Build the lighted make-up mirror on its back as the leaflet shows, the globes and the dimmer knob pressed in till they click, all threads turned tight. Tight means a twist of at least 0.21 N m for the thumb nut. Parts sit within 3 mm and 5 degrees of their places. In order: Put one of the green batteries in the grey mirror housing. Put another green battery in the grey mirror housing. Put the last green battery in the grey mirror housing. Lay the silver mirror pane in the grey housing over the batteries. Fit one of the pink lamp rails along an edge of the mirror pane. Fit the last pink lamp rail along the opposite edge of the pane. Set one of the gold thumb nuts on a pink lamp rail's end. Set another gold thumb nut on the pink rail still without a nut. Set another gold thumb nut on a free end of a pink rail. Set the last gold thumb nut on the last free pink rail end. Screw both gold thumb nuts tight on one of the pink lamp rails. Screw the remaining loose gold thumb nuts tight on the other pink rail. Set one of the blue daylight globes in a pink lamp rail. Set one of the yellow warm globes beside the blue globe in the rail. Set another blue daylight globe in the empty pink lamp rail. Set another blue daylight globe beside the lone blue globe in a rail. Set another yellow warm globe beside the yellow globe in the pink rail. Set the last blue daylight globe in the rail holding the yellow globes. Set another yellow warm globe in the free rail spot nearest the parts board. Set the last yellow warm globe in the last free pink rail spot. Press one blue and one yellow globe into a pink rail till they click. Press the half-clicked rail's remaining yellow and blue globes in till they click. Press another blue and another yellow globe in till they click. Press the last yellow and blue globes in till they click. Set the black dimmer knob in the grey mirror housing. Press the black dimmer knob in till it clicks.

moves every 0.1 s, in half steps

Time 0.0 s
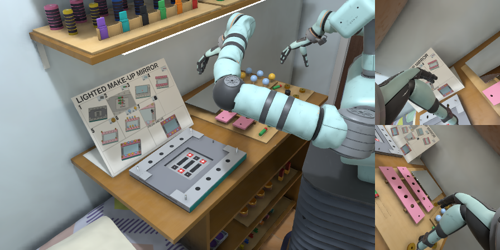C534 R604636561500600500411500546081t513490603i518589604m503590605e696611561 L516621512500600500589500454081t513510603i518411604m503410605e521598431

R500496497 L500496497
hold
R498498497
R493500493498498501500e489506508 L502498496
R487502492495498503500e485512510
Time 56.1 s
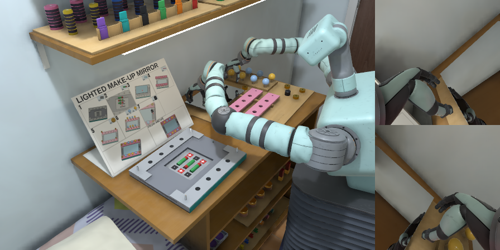C534 R545673606496600497427499568054t513506605i518572605m503573605e639634596 L501673552503600505581501442054t513494604i518427606m504428605e522639461

L501496493
hold
hold
hold
Lm500511500
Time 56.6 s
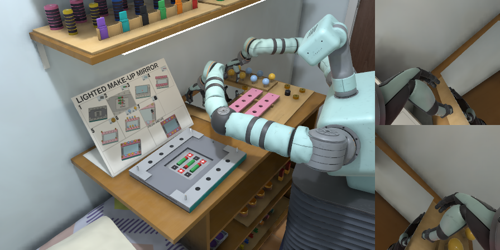C534 R545673606496600497427499568054t513506605i518572605m503573605e639634596 L501673552503600505581501442054t513494604i518427606m504428605e522639461

Lm500518502
Lm500527490
Lm501526488
Lm501524485
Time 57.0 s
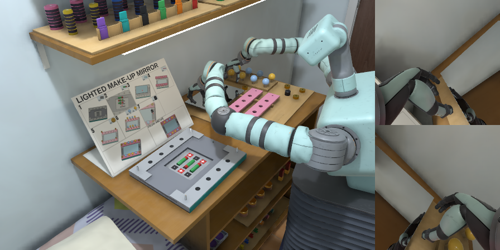C534 R545673606496600497427499568054t513506605i518572605m503573605e639634596 L501673552503600505581501442039t513494604i518427606m504457596e522639461

Lm501515490
hold
Lm500503497
hold
hold
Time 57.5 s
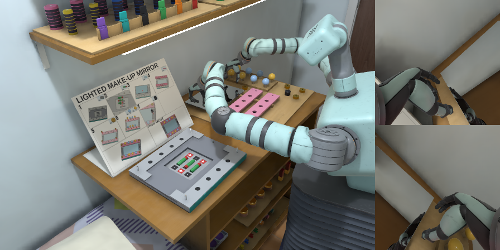C534 R545673606496600497427499568054t513506605i518572605m503573605e639634596 L501673552503600505581501442034t513494604i518427606m504469589e522639461

Ri500501500m500487500
Rm500482502
Rm500473490
Rm501474488
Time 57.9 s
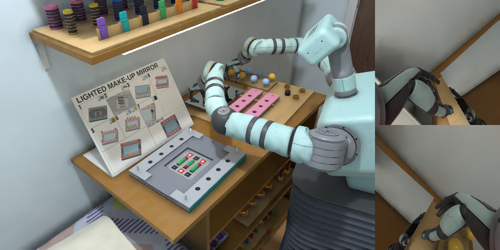C534 R545673606496600497427499568046t513506605i518573605m503556605e639634596 L501673552503600505581501442034t513494604i518427606m504469589e522639461

Rm501476486
Rm501485490
Rm500492493
hold
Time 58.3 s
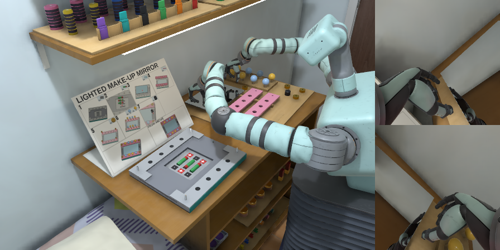C534 R545673606496600497427499568035t513506605i518573605m504533591e639634596 L501673552503600505581501442034t513494604i518427606m504469589e522639461

hold
R501514497500502500500 L501514497501498502500
R499532498 L501532497501496502500
R497534499 L501534497501498502500
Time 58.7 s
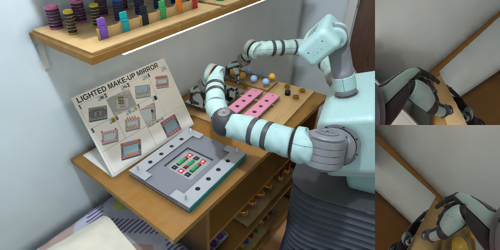C534 R545675606496600497427499568034t513505605i518573605m504532588e639636596 L501676552502600505582501443034t513494604i518427606m504469589e522641461

R499528498 L502526499
R498514492 L504512500
R497502488 L508500503e506496513
R494496487 L510496506
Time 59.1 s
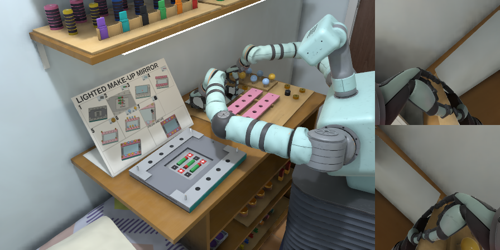C534 R544681605496600497427499568034t513505605i518573605m504532588e638638596 L502681553501600506582502443034t513494604i518427606m504469589e523642462

R494496487 L510498506
R496496491 Li501499500
Rt504500500i502500500 L507496501t504501501
Rt506500499i503500500 Lt507501501i504499500
Rt509500499i504499500 Lt510502501i505499500
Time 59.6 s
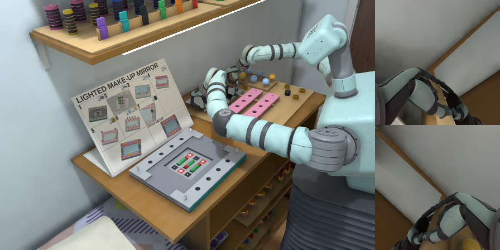C534 R543681604496600497427499569034t510506604i517573605m504532588e637638596 L502681554501600505582502443034t511494605i517427605m504469589e523642463

Rt511501499i505499500 Lt512502500i506500499
R497490493t513499500i506498500 L507490501t513502500
R496482491 L508484503
R497472490 L510472502
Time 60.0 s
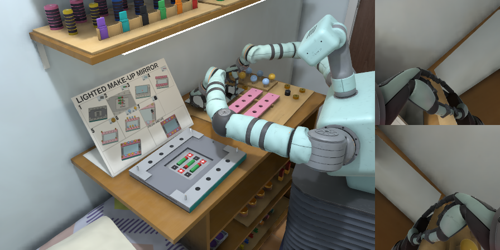C534 R543679605496600497427499569034t513506604i519573605m504532588e637638596 L501679553501600505582502443035t513495605i519427604m504469589e523642462

R497466488 L511466504
R497476488 L511476504
hold
R495494489 L511494504t499499499i497499501
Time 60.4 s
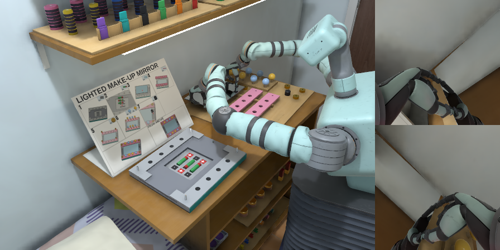C534 R543676605496600497427499569034t514505604i520573605m504532588e637636596 L501676553501600505582502443035t513495605i519427604m504469589e523640462

Lt498499499i496499502
R497490488 L512490501t498499499i495500502
R502474481 L514476491t503500500i499500502
R506460471 L516462479t509501501i504501501
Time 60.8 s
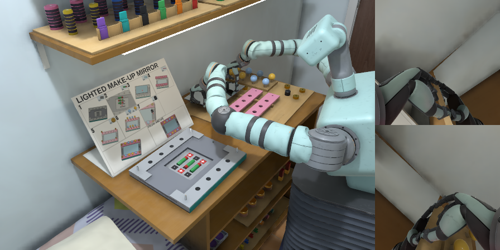C534 R544674603496600497427499569034t516505604i521572605m504532588e637635596 L503674552501600505582502443033t506493604i512426607m504469589e522639462

R515466444 L524466453t514502501i509503500
R523482418t495501501i495501500 L530482430
R522490407498502501500t492501501i492502500 L532492420
R521494405t492502501i491502500 L533494417t506500500i502500498
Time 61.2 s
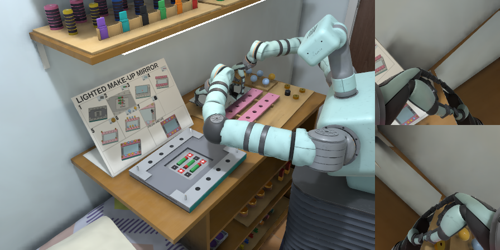C534 R549671587496600497428499569034t507506605i514574605m504532588e639632596 L507671537500600506582503443034t513495605i519428606m504469589e515638449

R519496406t499501501i496502500 L528494415i500498497
R517494407t508500500i503501500 L521496414t502499500i499496496
R513494407t516498500i510499500 L515496413t501500500i498497497
R508496407 L510494411499502498500i498497500
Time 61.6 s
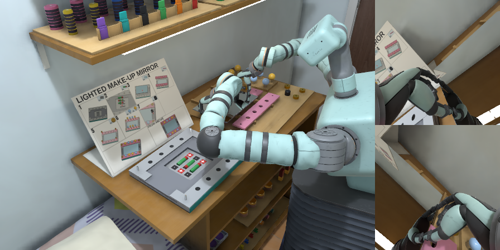C534 R552671568496600497428499569034t509507605i516574605m504532588e634632596 L511671518501600506582503443034t510494604i516425602m504469589e510637432

R503494405 L504494411i499499503
R496494404t506499500i502498500 L502496412
R490496405500502500500i501498501 L496496413
R485496405i501498501 L489496414
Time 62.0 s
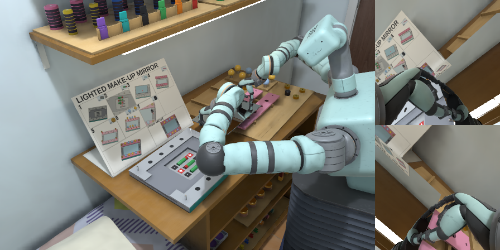C534 R551671548496600497429499570034t512506605i518573606m504532588e619630593 L509671498501600506582503442034t508493604i514425605m504469589e509636412

R480494408i501498501 L483496415
R475494408t506500500 L480496417
R470494410t507500500i501499499 L474496419
R465494415 L471496421499502498500
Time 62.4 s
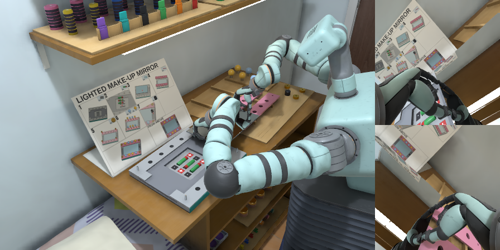C534 R545671529496600498429499570034t512505604i517572606m504532588e598625583 L503671480501600506581503442034t508493604i515425605m504469589e513635391

R460494417 L465494424
R456494419e427496431 L460494426
R453494421e433504430 L456496428
R450496424498502501500e439508429 L453496431
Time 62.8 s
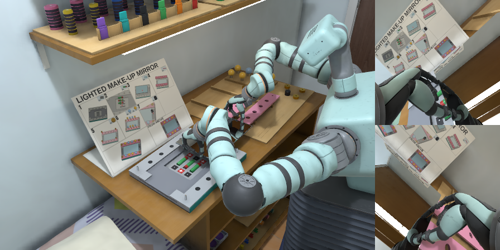C534 R535671512497600497429499570034t512505604i517572605m504532588e583622568 L493671463502600506581502442034t508493604i514425605m504469589e523630374

R445496429e445512429 L449496436
R442494430e452514428 L446494439
R441494433e456520428 L444494440
R439496434 L444494440501502502500
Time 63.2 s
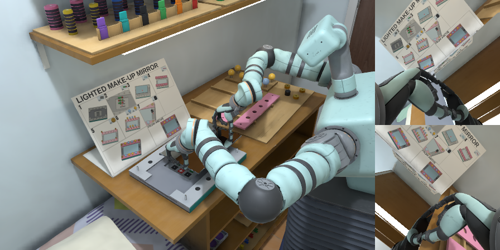C534 R522671498497600497429500571034t512505604i517572605m504532588e572624552 L480671449502600506581502441034t508493604i514425605m504469589e530626366

R438500437500500504500 L443498443
R443502443501500506500 L447504450502500504500
R464514462504500509500 L467516469505500506500
R487524482506500513500 L490524489507500510500
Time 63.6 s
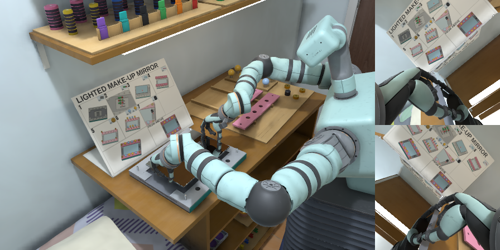C534 R511674488494600500429495571034t512505604i517572605m504532588e566628539 L469674439499600509580506441034t508493604i514425605m504469589e534625363

R497516495504500509500 L503516501
R501504497 L506502504502500504500
hold
L506496504
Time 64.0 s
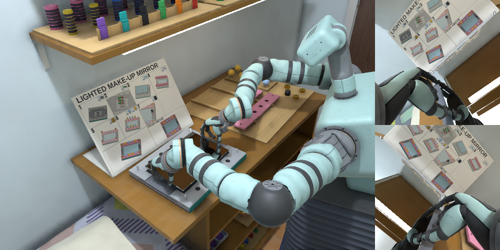C534 R511676488491600502429493571034t512505604i517572605m504532588e566630538 L469676439496599510580509441034t508493604i514425605m504469589e534624362

hold
hold
hold
R501502502499500503500 L506502508
R500506504e499522503 L507506510
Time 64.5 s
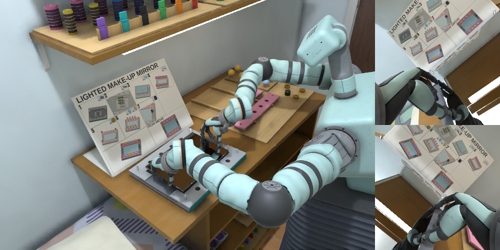C534 R511677489491600501429492570034t512505604i517572605m504532588e566631538 L469677439496599510580509441034t508493604i514425605m504469589e534625362

R500504504501500502500 L507504510
hold
hold
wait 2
R501498497 L506498504
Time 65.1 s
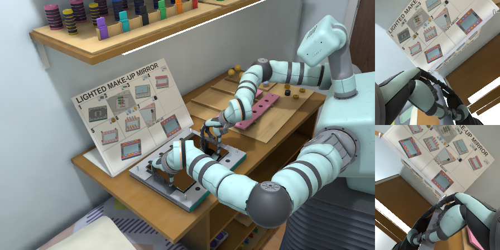C534 R511678489490600502429492570034t512505604i517572605m504532588e566632539 L469678440496599510580509441034t508493604i514425605m504469589e534625363

R502502499498496501500 L508502503500502500500
R504500503499484503500 L504500500500514500500
R506496504501474502500 L502496499500526500500
R505498502500480500500t500501500i501501501 L504498498501520502500i505503500
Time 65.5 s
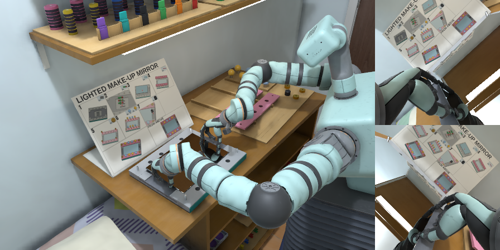C534 R511679490490599501422491562034t517505605i517572605m504532588e567635543 L469679439497599510574509434035t513494604i514425605m504469589e534626362

R505502497t495501500i502503501 L506502499t503500500i508505500
R505504496t491502500i503505501 L509504500t501500500i511507499
R505506496t489501499i505505500 L507508501i511507499
R504508498t489501499i508505500 L507508501t498501500i511509499
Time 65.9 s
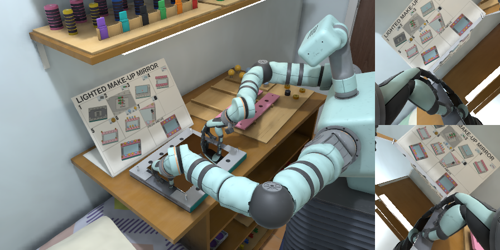C534 R512679489490600500421492561033t514507604i515574606m504532588e567636543 L469679438496599510573510432033t517493604i518426605m504469589e534625362

R504506500t490501499i510503499 Lt495500500
R505506502t492500499i512500498 L508508503t492500499i507510500
R504506500t495499500i511498498 L507508501t489499499i504508501
R504506500t499498500i509495498 L505506502t488499499i501506502
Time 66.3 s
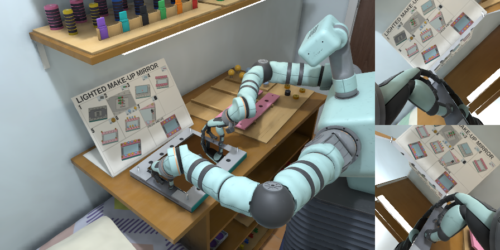C534 R513679490490600500421493561032t510509604i520576604m504532588e567636544 L469679437497599510574509433031t515493604i521430605m504469589e534625362

R504506500t502497501i506493500 L504506500t489499499i498501502
R506504499t505497501i502492501 L504504498i495497502
R507500501t507497501i497492503 L500500496t496500500i492492500
R505484502503498501500t507496500i491495503 L497484495t501502501i492490498
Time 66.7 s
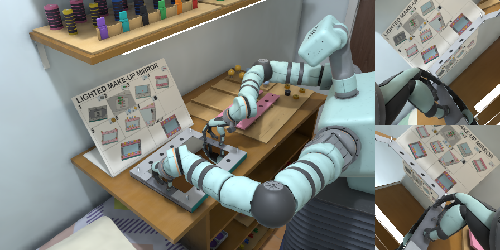C534 R514679491490600500421493560028t513509604i523568605m504532588e568636545 L469679437497599510573509432030t507491603i517428607m504469589e535625362

R505466502502502499500t506496500i493502501 L497466495498500501500t506502501i499497498
R509444505499510494500t501498500i497505499 L498444496493490499500t507502501i503501499
R511434510499516489500t497500500 L498432496488484497500i505504500
R509442509499516489500t496500500i501504499 L498440496487484495500i503502500
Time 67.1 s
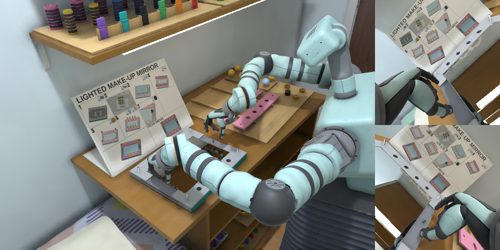C534 R515669492495600500425496566033t518506605i517571606m504532588e568626544 L467669435498600505577505436034t513494604i516426606m504469589e535623362

R505456506500514491500e501468484 L498456496491488495500t501500500
R504474503501508493500 L499474498495494498500
R503488501
L503496501500498500500
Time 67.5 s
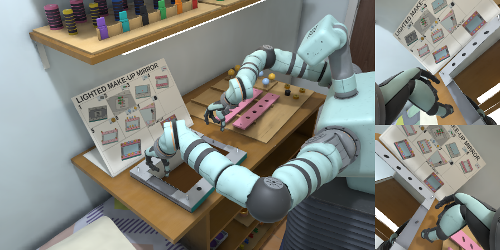C534 R516663492500600500429500570034t515506605i518573605m504532588e569620542 L467664434500600500581500441034t514494604i517427606m504469589e533623364

L503496501
hold
hold
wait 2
R504498505 L504498503
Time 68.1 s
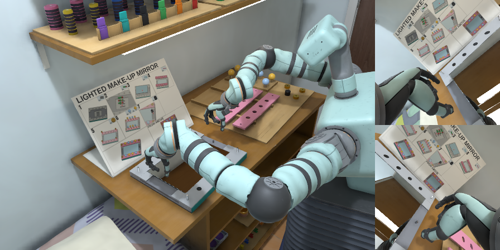C534 R516663493500600501429500570034t515506605i518573605m504532588e569620542 L467663434500600501581500441034t514494604i518427606m504469589e533623364

L504498505
hold
L503496501
hold
R505498502 L504496503t499497500i500503500m500489508
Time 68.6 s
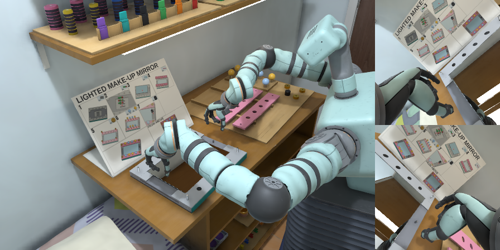C534 R516663493500600501429500570034t515506605i518573605m504532588e569620542 L467664435500600501581500441034t514494604i518427606m504469589e533623364

R515496517498496501500 L516496519t499503500i500498500m499460515
R528494540498490501500 L530498539t499508500i500493500m499459515
R544490568500482500500 L546498567498502501500m499468509e474512524
R556488588500478500500e549528605 L561500590m500481502
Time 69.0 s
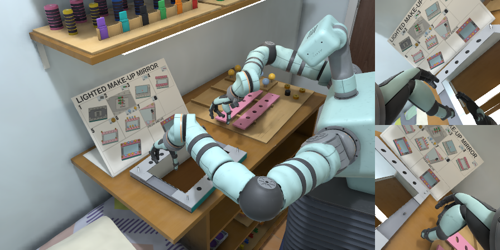C534 R523662504500600500422500563034t515506605i518573605m504532588e573621554 L474664446500600500580500441063t513500604i518421606m503428605e530624366

R564488600500476500500e566536613 L569500602
R566488604500478500500e579538608 L570500604
R566488604499480498500e592536598 L572498603502502499500
R567488606501484497500e602538591 L572502603
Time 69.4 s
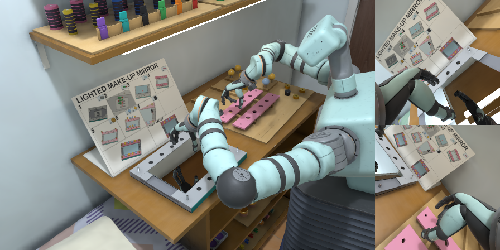C534 R537660527499600499413500549034t515506605i518573605m504532588e591628578 L490665469500600500580500440069t513502604i518420606m504420605e520629379

R567488606502486499500 L572500603500502500500
R565490606501488497500 L573500605
R567486606499492498500 L571500606
R568486605500496500500e637516540 L572502603
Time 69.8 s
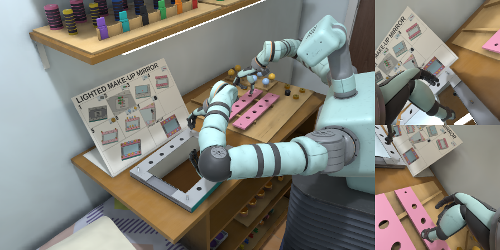C534 R552658550499600499409500542034t515506605i518573605m504532588e619633593 L505666493500600499580500440069t513502604i518420606m504420605e510631402

R568488603502498499500e636506523 L571500601502502499500
R567488601e639484508 L571500601
R568490600500504500500e641458488 L571502601500502500500
R572490598499506498500e649408459 L570502599
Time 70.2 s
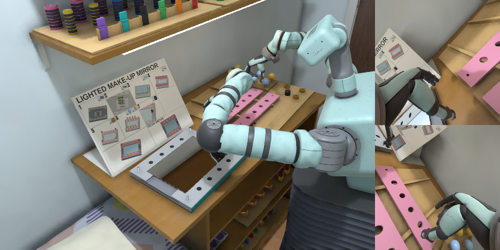C534 R567657573499600498410500543034t515506605i518573605m504532588e652629595 L521667516500600499579499439069t513502604i518420606m504420605e510630430

R566490586501506497500e623346418 L563500589
R558488570504508498500e580354408 L556500575
R556484566503510501500 L550500571
R563486576501512502500 L556500584502502499500
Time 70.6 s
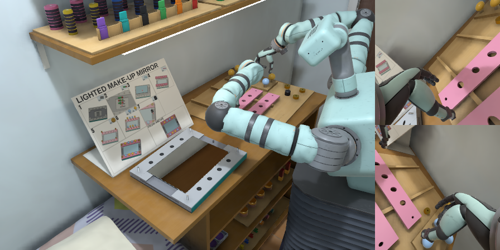C534 R580655590500600500412500548034t515506605i518573605m504532588e673600576 L534667534500600499579499439069t513502604i518420606m504420605e517628451

R567490579500514500500 L565502597
R554490561500512500500 L568502598503502501500
R534492534500508500500 L561502588
R517494512 L542506560
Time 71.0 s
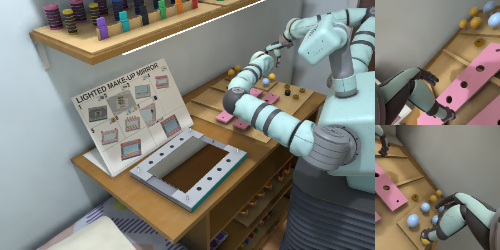C534 R590654602499600499416500555034t515506605i518573605m504532588e679596568 L548669555499600498578500438069t513502604i518420606m504420605e532628472

R505496502 L522510532
R501496497 L508506512502502499500
hold
L501496497502500499500
hold
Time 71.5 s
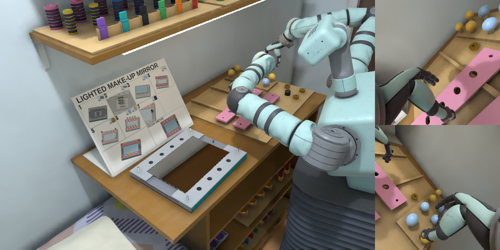C534 R590654603500600499416500555034t515506605i518573605m504532588e680595567 L550670558500600499578500437069t513502604i518420606m504420605e536629476

hold
hold
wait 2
R500496496 L499496494
R499494494
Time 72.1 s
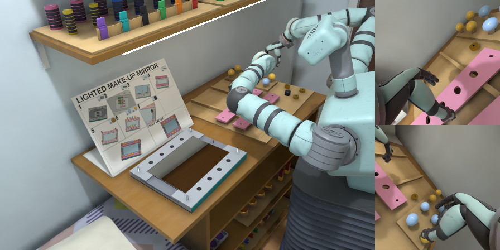C534 R590654602500600499416500555034t515506605i518573605m504532588e679595568 L549670558500600499578500437069t513502604i518420606m504420605e535629475

hold
R501496497
hold
L501502497
L501520497
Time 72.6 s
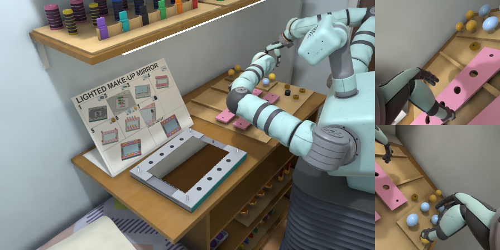C534 R590653602500600499416500555034t515506605i518573605m504532588e679595568 L549671558500600499578500437069t513502604i518420606m504420605e535630475

L500536496
L500538496502500499500
L501532497
L503518496
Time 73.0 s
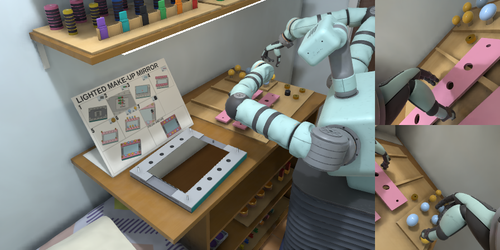C534 R590653602500600499416500555034t515506605i518573605m504532588e679595568 L549680558500600500578500437069t513502604i518420606m504420605e535635475

hold
hold
Lt500498500m500501500
Lt500493500i500505500m500506500
Lt500487500i500511500m500512500
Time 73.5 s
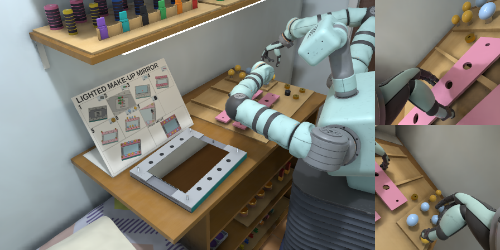C534 R590653602500600499416500555034t515506605i518573605m504532588e679595568 L549680558500600500578500437063t513498604i518423606m504423605e535635475

Lt500487500i500511500m500512500
Lt500488500i500511500m500512500
Lt500496500i501500500m500500499
L501496497t500489500i500503500m500501499
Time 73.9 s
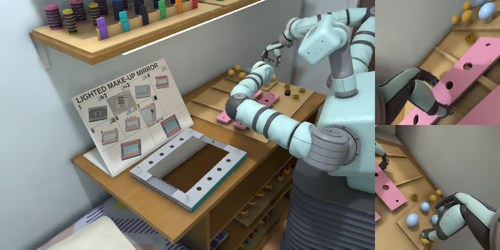C534 R590653602500600499416500555034t515506605i518573605m504532588e679595568 L549680558500600500578500437054t513495604i518429606m504429606e535635475

Lt500481499i500507500m500503499
Li499509500m500505500
L501494497t501483498i499510499m500507499
L501490497m500508499
